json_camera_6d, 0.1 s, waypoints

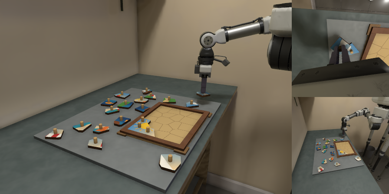R 264 -33 963, 1 94 35, -24 34 -91, 10. Base. Camera 390, -1 -94 -35
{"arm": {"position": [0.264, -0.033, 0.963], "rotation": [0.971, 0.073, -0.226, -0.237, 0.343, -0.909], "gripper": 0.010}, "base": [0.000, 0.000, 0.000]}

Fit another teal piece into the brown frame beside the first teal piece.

{"arm": {"position": [0.252, -0.034, 0.955], "rotation": [0.990, 0.040, -0.136, -0.141, 0.349, -0.926], "gripper": 0.000}, "base": [0.000, 0.000, 0.000]}
